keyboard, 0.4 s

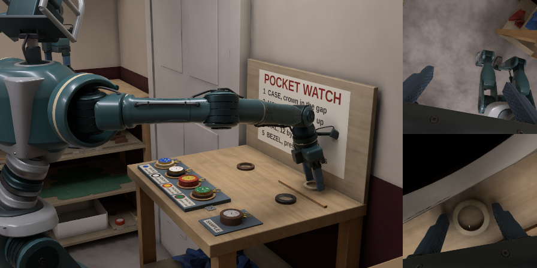R 324 546 1325, 25 97 5, 19 0 -98, 69. L -498 275 1682, 0 100 0, 70 0 -72, 110. Base. Camera 564, 0 29 96, 100 1 0

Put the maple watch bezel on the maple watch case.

R> f2 q1 x23
